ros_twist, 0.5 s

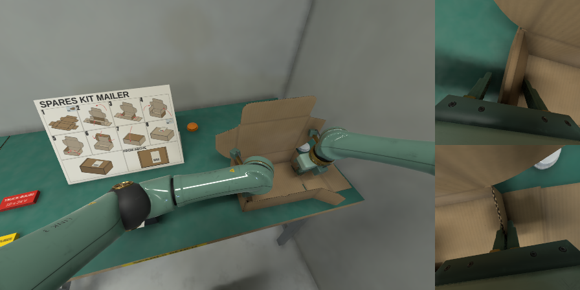R 527 -310 826, 22 6 -97, 26 -97 0, 2. L 470 -73 827, 41 10 -91, 23 -97 0, 66. Base. Head 0 47. Camera 143 0 1380, 68 0 -73, 0 -100 0

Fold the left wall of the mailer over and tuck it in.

right_twist: {linear: {x: 0.000, y: 0.000, z: 0.000}, angular: {x: 0.00, y: 0.00, z: 0.00}}
right_gripper: {position: 0.000}
left_twist: {linear: {x: 0.000, y: 0.001, z: -0.002}, angular: {x: 0.01, y: 0.00, z: 0.00}}
left_gripper: {position: 0.026}
cmd_vel: {linear: {x: 0.000, y: 0.000}, angular: {z: 0.000}}
head: {pan: 0.00, tilt: 0.00}
